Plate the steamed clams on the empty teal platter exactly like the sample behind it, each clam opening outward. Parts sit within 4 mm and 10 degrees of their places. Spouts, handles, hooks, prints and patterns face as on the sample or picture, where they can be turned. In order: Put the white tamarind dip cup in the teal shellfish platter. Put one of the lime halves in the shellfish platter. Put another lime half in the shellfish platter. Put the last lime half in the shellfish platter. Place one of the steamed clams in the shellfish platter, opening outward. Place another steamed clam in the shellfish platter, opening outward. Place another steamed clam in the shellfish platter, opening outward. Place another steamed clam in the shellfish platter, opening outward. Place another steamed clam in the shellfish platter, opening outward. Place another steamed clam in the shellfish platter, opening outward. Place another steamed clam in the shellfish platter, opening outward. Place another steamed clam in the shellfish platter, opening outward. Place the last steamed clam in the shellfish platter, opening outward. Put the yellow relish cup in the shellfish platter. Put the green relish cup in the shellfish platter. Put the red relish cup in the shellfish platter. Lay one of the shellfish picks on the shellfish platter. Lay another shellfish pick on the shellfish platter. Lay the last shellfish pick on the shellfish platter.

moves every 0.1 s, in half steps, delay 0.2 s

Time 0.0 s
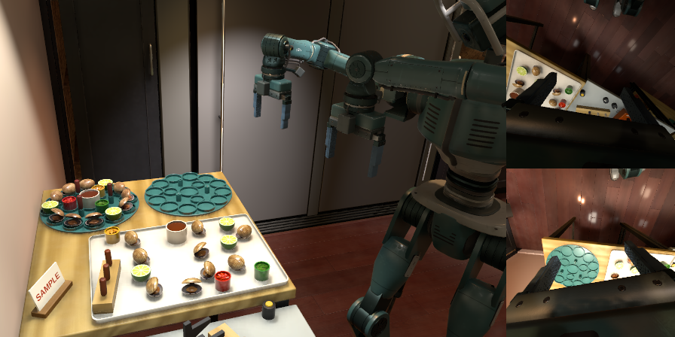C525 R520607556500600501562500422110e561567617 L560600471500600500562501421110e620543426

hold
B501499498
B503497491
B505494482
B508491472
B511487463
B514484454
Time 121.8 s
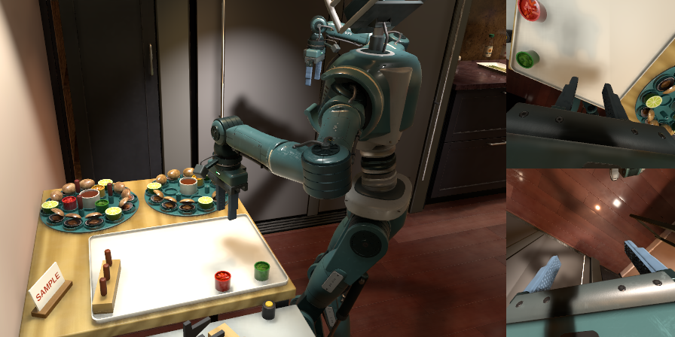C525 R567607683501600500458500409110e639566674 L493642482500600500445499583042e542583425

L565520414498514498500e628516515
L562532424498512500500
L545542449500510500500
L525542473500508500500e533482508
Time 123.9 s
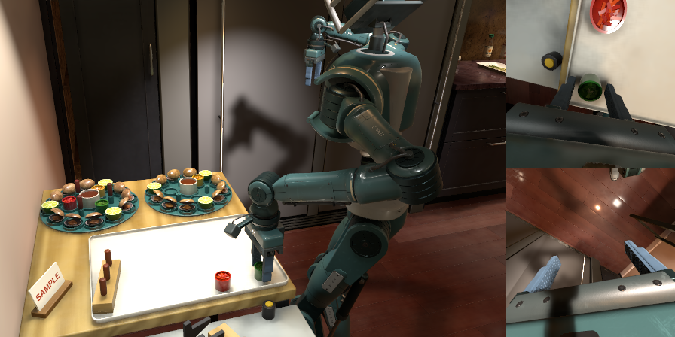C525 R567607683501600500458500409110e639567674 L513663455500600500462500593050e578583425

hold
hold
hold
L500500500500500500496
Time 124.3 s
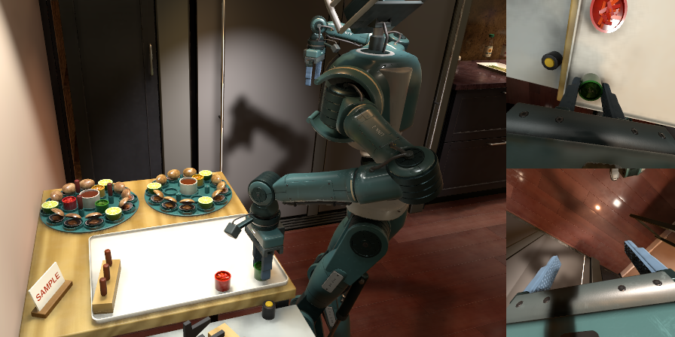C525 R567607683501600500458500409110e639567674 L513663455500600500462500593036e578583425

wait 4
L500482500
L497462503500502500500
L484442517500510500500e490496498
L467432536500518500500e465504492
L452442557500526500500
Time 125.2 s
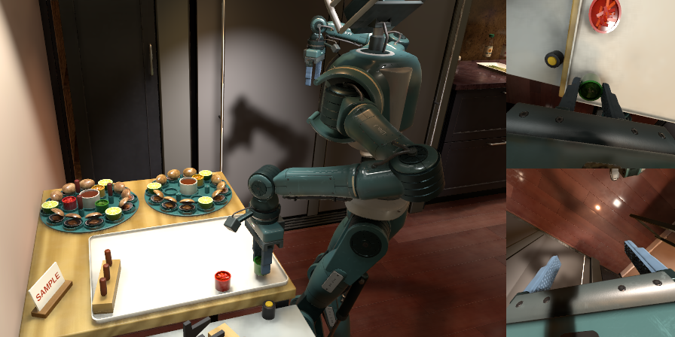C525 R567607683501600500458500409110e639567674 L513658456500600500463500593036e579582426

L442460573500528500500
L436478582500530500500
L436488584500530500500
L439496587502528500500
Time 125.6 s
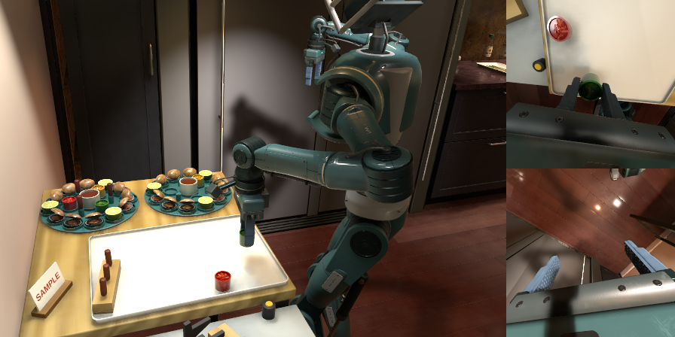C525 R567607683501600500458500409110e639567674 L503647469500600499481500598036e565582423

L443498590502528500500
L445500590500530500500
L446500592500530500500
L450502593502530500500
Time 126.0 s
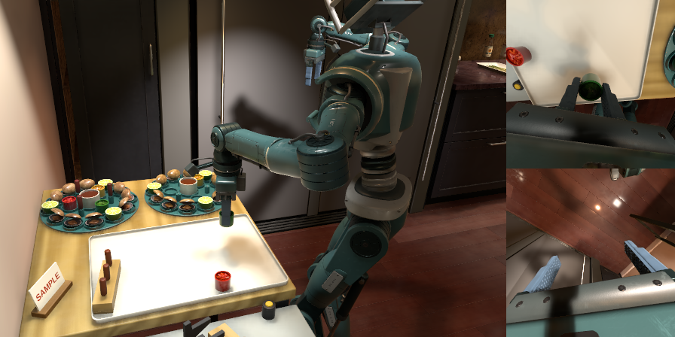C525 R567607683501600500458500409110e639567674 L490646487500600500503500600036e536579426

Re500502500 L452500594502528500500e397478567
L455500597500528500500
L457500597500530502500
L461502598502530500500
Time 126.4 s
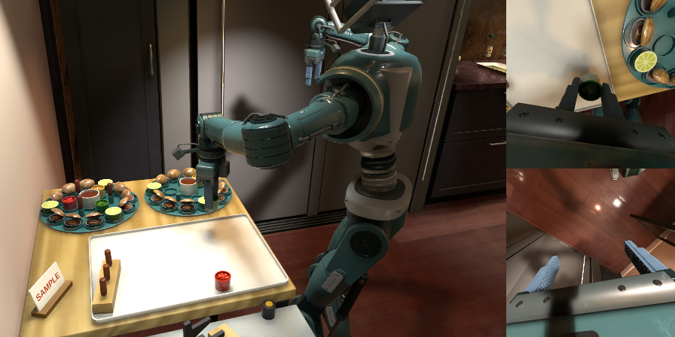C525 R567607683501600500458501409110e639567674 L480646507500600500524500597036e512575438

L463502598502530500500
L465502601502530500500
L470506596500528500500e449492591
Re498496500 L476508577500522502500
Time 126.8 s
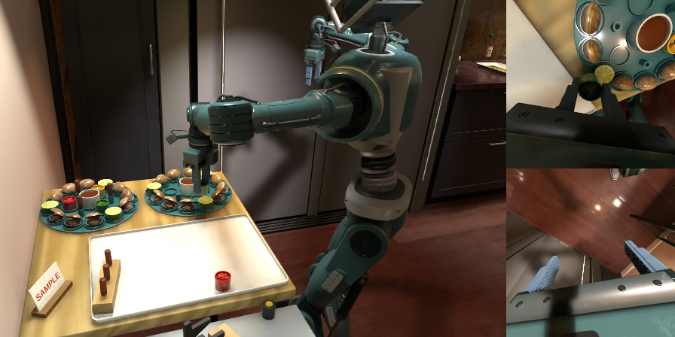C525 R567607683501600500458501409110e639567674 L471646530500600500547500588036e491572461

L484510552502516502500
L494508525502508500500
hold
hold
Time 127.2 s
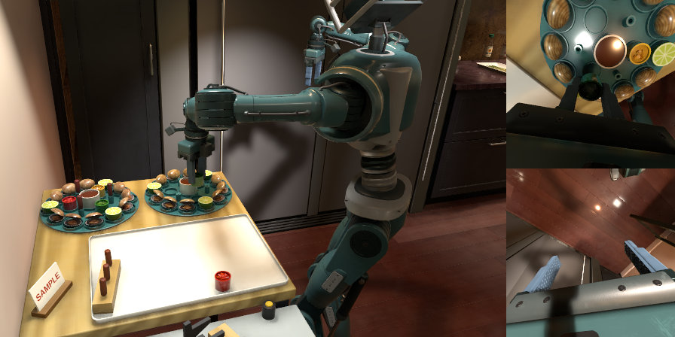C525 R567607683501600500458500409110e639566674 L467648542500600500557500582036e486571472

hold
L500522498500494500500
L500544498500490500500
L500554498
L500548500
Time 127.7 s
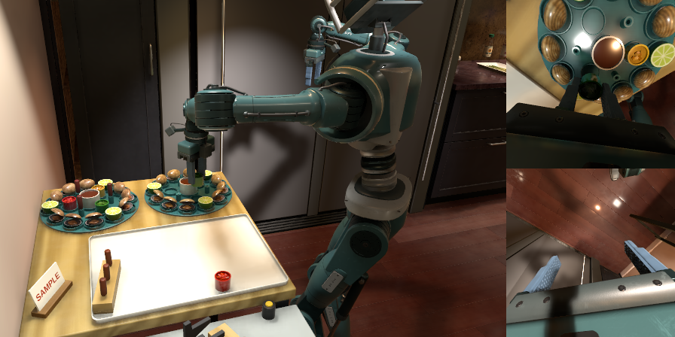C525 R567607683501600500458500409110e639566674 L467651542500600500555500583036e485573473

L500538500
L500526500500500500511
hold
hold
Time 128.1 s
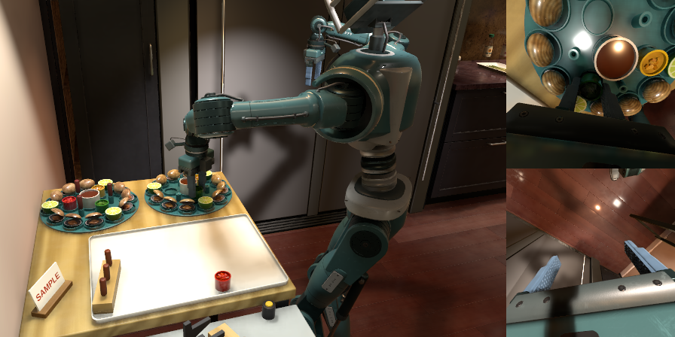C525 R567607683501600500458500409110e639566674 L467660542500600500554500584036e485577475

L500500500
hold
hold
L500480500
L500454500
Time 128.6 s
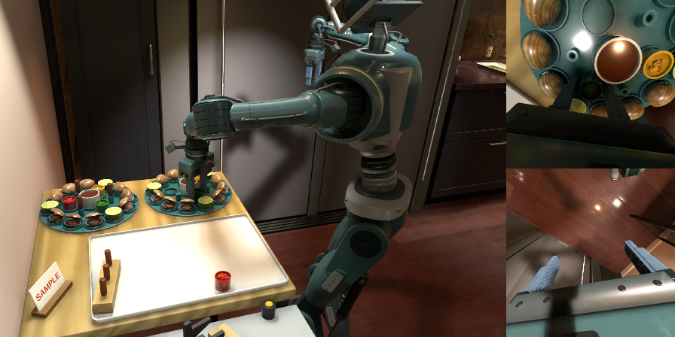C525 R567607683501600500458500409110e639566674 L467661542500600500554500584047e485578475

L501426494
L504414480500502500503
L514436446500506500500
L522468413500508500500
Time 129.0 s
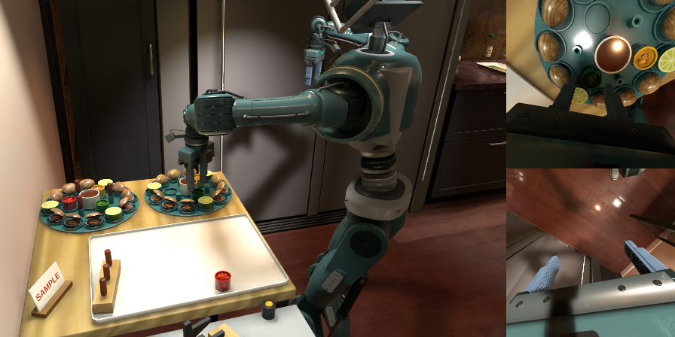C525 R567607683501600500458500409110e639566674 L467648540500600500554500584049e486572471

L526492393500510498500
L529500390500512498500
L529504392498512500500
L528504394498510500500
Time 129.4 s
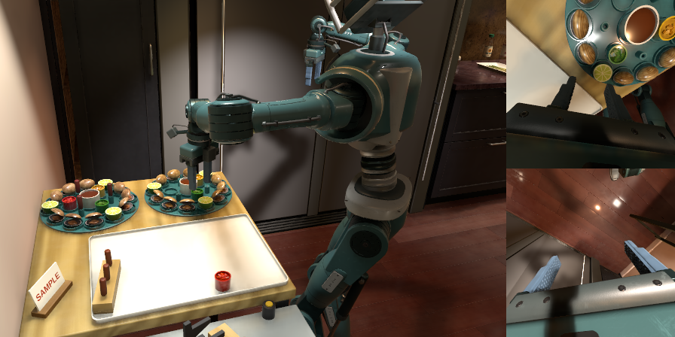C525 R567607683501600500458500409110e639566674 L472644523500600501559499581050e494571456

L527504391500510500500
L527502391500510500500
L527502391498512500500
L529504392498512498500
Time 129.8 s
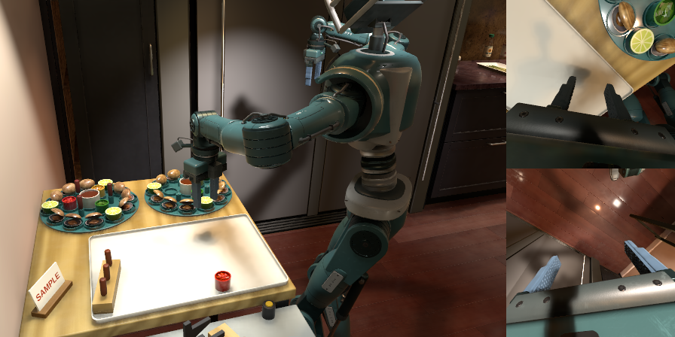C525 R567607683501600500458500409110e639566674 L478645497499600501566500575050e517576434

L529504392500510498500e610526459
L529504392500510500500
L526504393500512500500
L529504392498512500500
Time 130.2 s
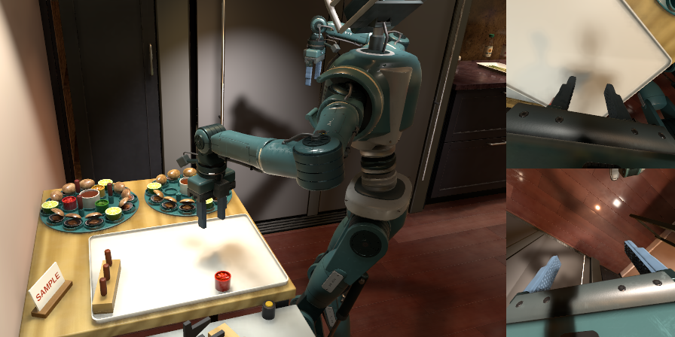C525 R567607683501600500458500409110e639566674 L484645477500600501571500570050e535579426

L526508393498510500500e586512493
L525518399498510500500e572512498
L520526422500510500500
L513530452
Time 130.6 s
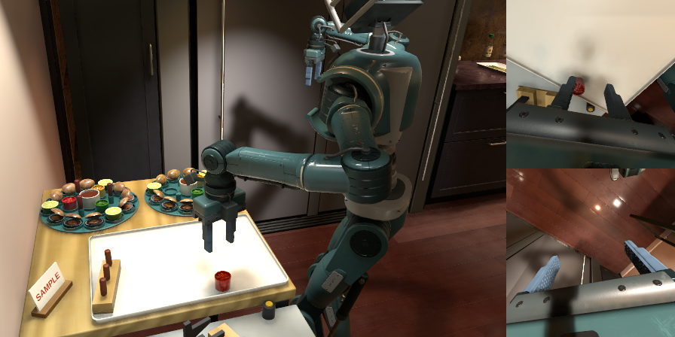C525 R567607683501600500458500409110e639566674 L490647452500600500577500564050e559583423

L505520479
L499508494498502500500
hold
hold
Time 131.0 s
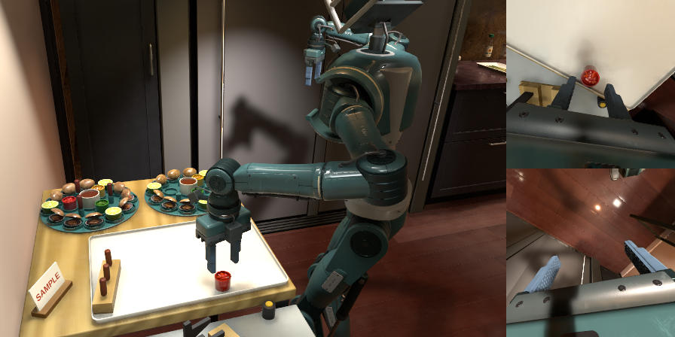C525 R567607683501600500458500409110e639566674 L492651446500600500579500561050e563583423

L502510500
L502524500
L500538500
L498546500
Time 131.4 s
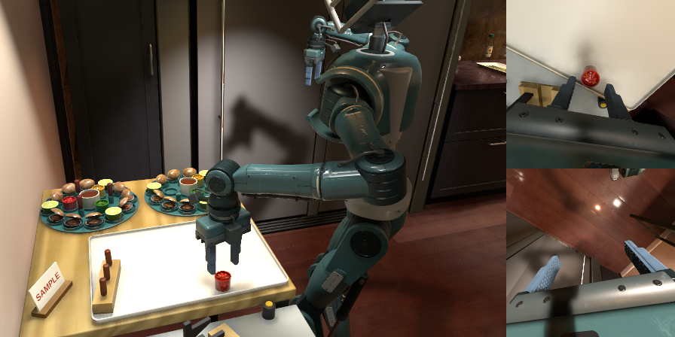C525 R567607683501600500458500409110e639566674 L492653446500600500579500561050e562583423

L500542500e492506500
L500530500
L500514500
hold
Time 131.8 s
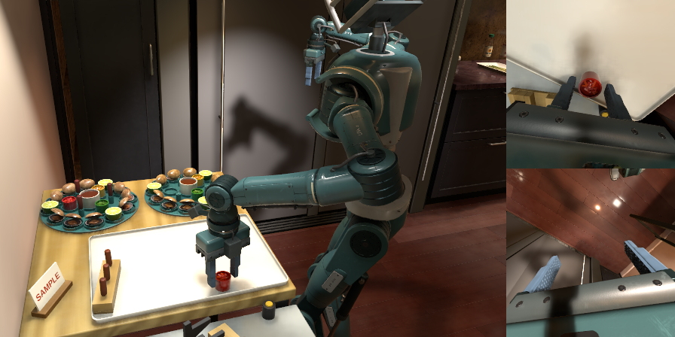C525 R567607683501600500458500409110e639566674 L492662446500600500579500561050e559584423

hold
L500500500500500500483
hold
hold
hold
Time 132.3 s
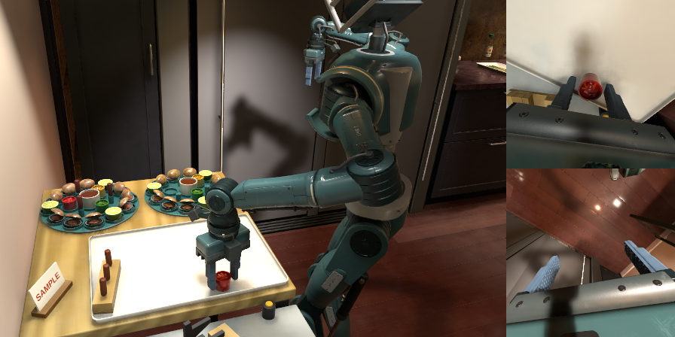C525 R567607683501600500458500409110e639566674 L492663446500600500579500561041e559583423

hold
L500500500500500500496
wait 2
L500480500
L497458505500498500500
L490438526500486500500
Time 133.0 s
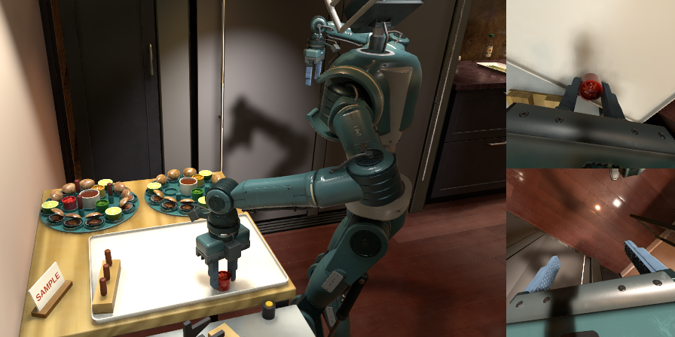C525 R567607683501600500458500409110e639566674 L492661446500600500579500561036e560583423

L479430548500474500500e480504499
L467442572500468500500
L459462589500466500500
L457480599500464500500
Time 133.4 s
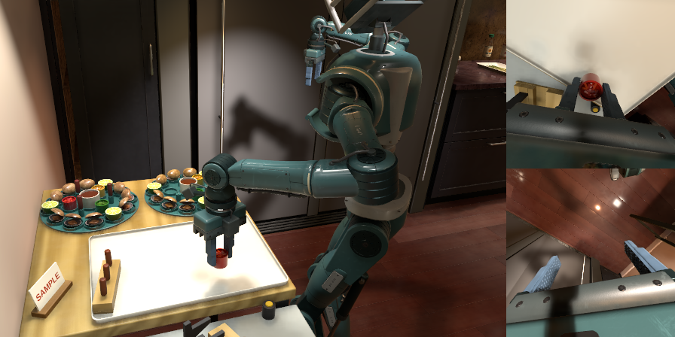C525 R567607683501600500458500409110e639566674 L489650452500600500571500570036e558583423

L457490601500464500500
L457496601500464500500
L457500601500464500500
L457502601502464500500
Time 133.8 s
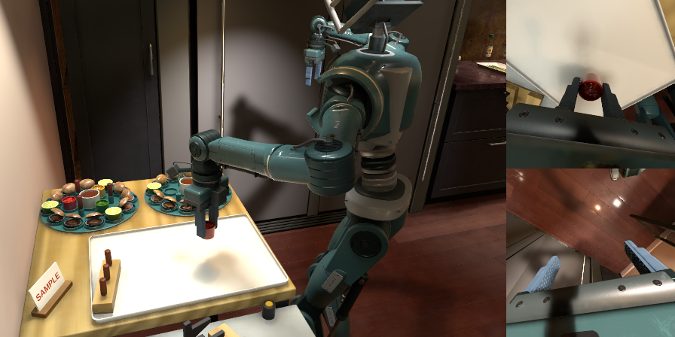C525 R567607683501600500458500409110e639567674 L480646473500600500551500586036e540580425

L456500603502464502500
L454500602500462502500e403476564
L457500601500464500500e405472575
L455500600500464500500
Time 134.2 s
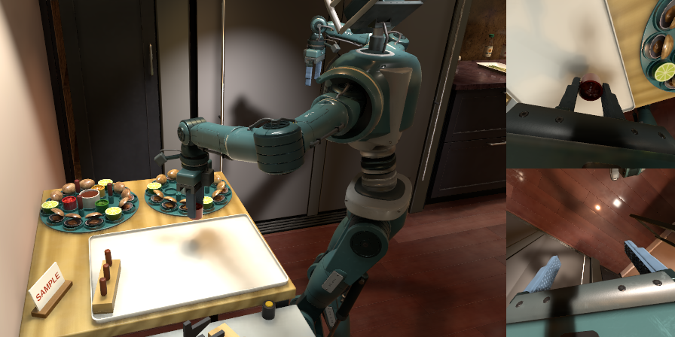C525 R567607683501600500458501409110e639567674 L471646495500600500527500596036e517576434

L457500601502464502500
L457500601502464502500
L457500601500464502500
L457500601500464500500
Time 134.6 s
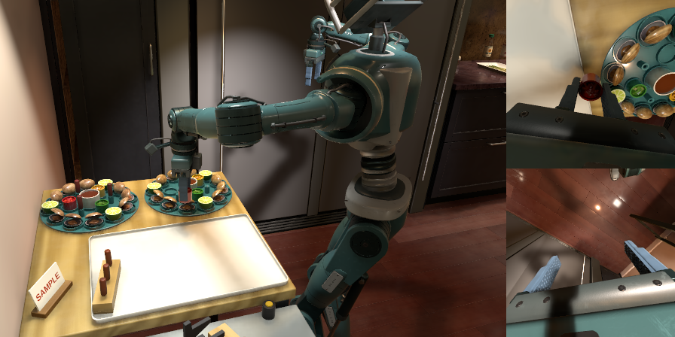C525 R567607683501600500458501409110e639567674 L461646516500600500501500600036e498571451

L456502603500464500500
L457502601502464502500
L457504597502466502500
L466508576500474502500e479504585
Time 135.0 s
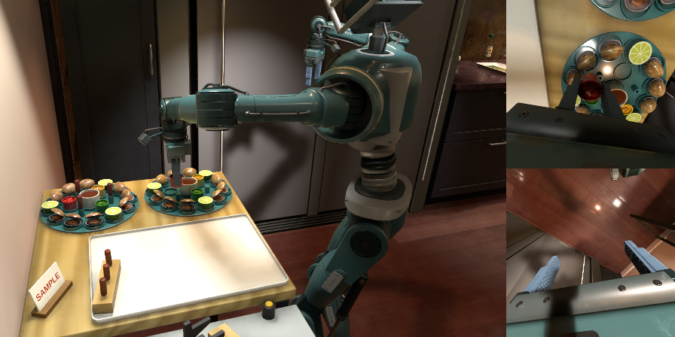C525 R567607683501600500458501409110e639567674 L451646540500600500471500596036e484571476

L478512552500482500500
L488508526502490500500
L496502507502496500500
hold
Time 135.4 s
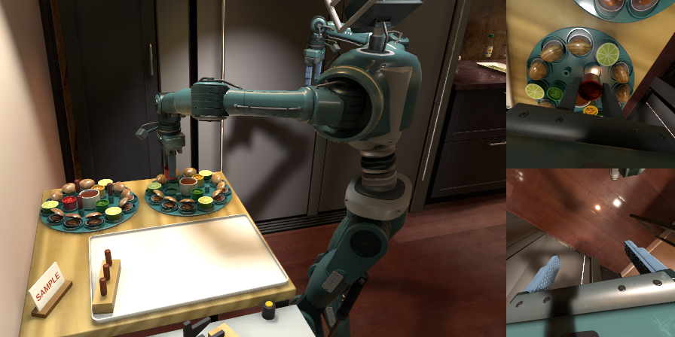C525 R567607683501600500458500409110e639566674 L446648552500600500458500591036e481572489

hold
L500524500
L500546500
L500556498
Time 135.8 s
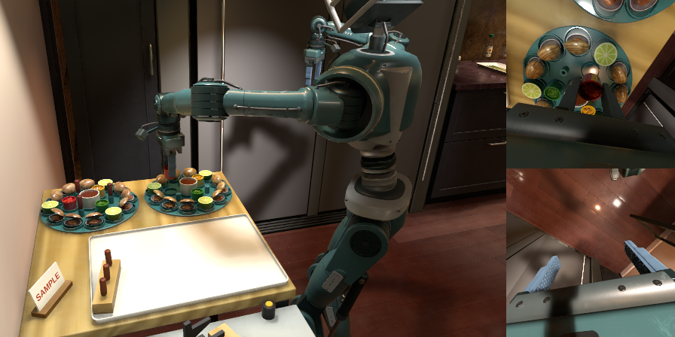C525 R567607683501600500458500409110e639566674 L445648552500600501457499590036e481572489

L500550498
L500538498
L500526500500500500511
L500512500
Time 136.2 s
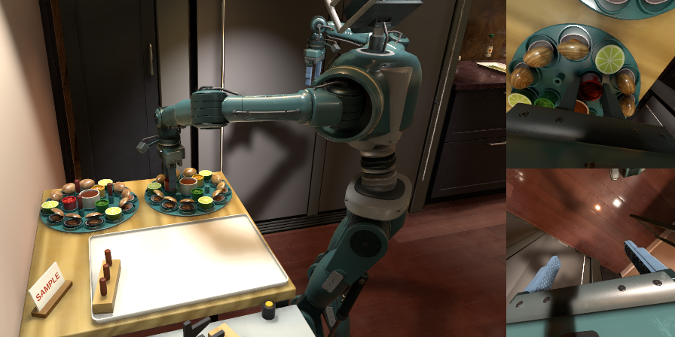C525 R567607683501600500458500409110e639566674 L446659552500600500457500590036e481577491

hold
L500500500
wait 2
L500480500
L499456496
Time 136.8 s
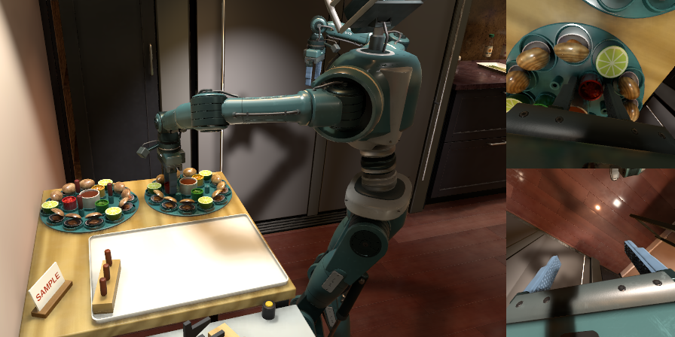C525 R567607683501600500458500409110e639566674 L446662552500600501457500590047e481579492

L496430481
L492420461500498500480
L486426433
L483446412500498500500
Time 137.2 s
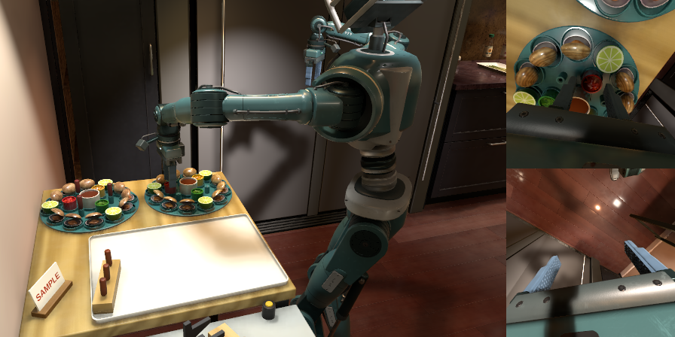C525 R567607683501600500458500409110e639566674 L445651550500600501457500590046e482573486

L482466399e523480427
L481482395
L481492393498498500500
L482498391
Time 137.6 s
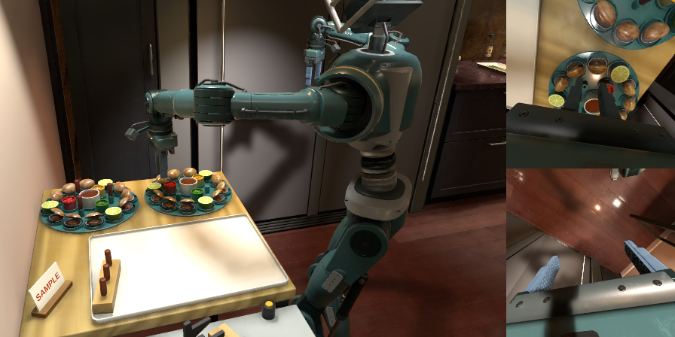C525 R567607683501600500458500409110e639566674 L442641534500600501456499590027e485569474

L480500391500498500500
L480502391
L480502391500498500500
L480502391
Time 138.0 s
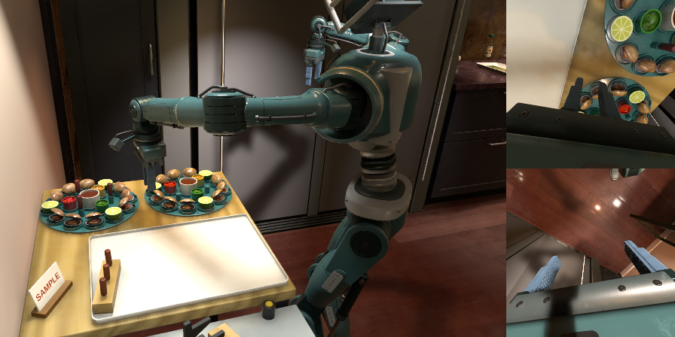C525 R567607683501600500458500409110e639567674 L437640508500600501455499589027e493570457

L480500391498498500500
L479502393e523502472
L479502393500498500500e519500478
L479502393500498500500
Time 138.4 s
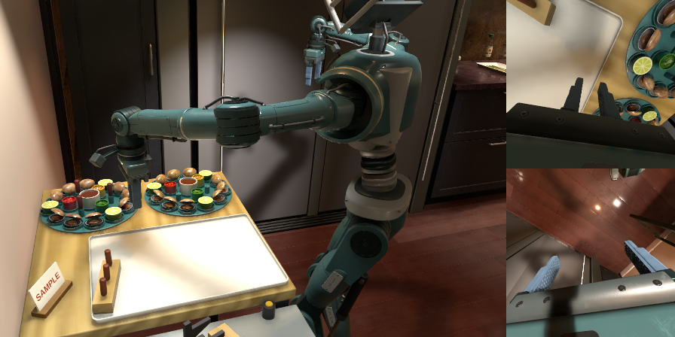C525 R567607683501600500458500409110e639567674 L434640488500600500454499589027e498572451

L482502391
L482504398
L486508417498498500500
L488510444
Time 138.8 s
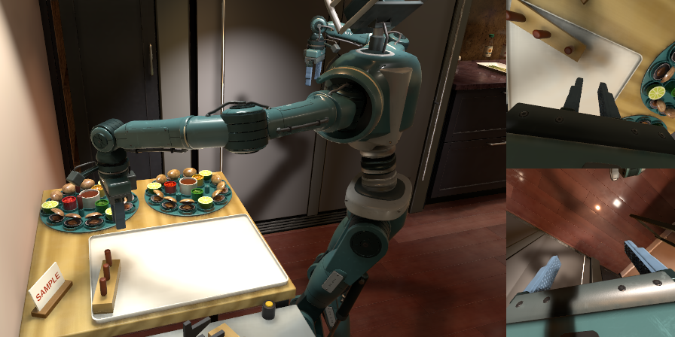C525 R567607683501600500458500409110e639567674 L430641465500600501453499588027e501572447

L492508472
hold
hold
hold
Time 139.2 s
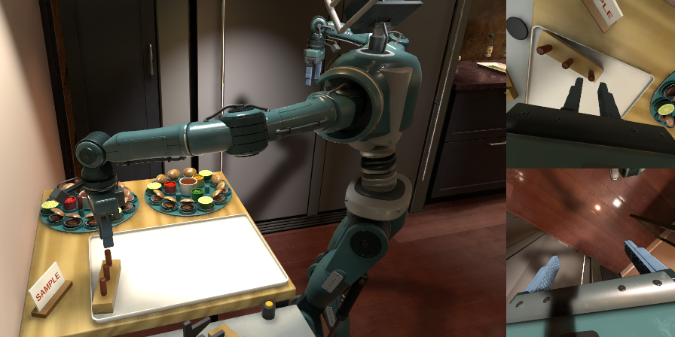C525 R567607683501600500458500409110e639567674 L427643452500600500452500588027e501574448

hold
L500510502
L499524504
L499538504
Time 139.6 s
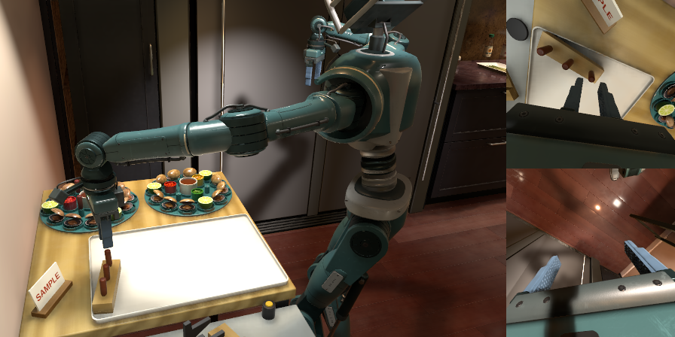C525 R567607683501600500458500409110e639567674 L427643452500600500452500588027e501574448

L500546502
L500542498
L500530498
L500514500
